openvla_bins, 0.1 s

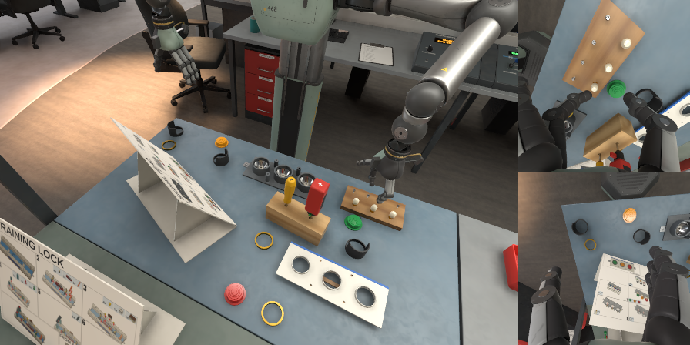R -287 -340 911, -2 68 73, 90 33 -29, 126, tips 0 -75 145, 23 74 147, 0 74 147, -23 74 147. L 362 50 828, -3 68 73, 7 73 -68, 47, tips 0 39 145, 23 -102 129, 0 -26 146, -23 -103 129. Base. Camera 759, 2 -68 -73

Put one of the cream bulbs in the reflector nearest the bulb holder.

128 128 128 128 128 128 255 128 128 128 128 128 128 128 128 128 128 128 128 145 138 124 128 128 128 74 128 125 128 128 128 128 128 128 128 128 128 128 128 128 128
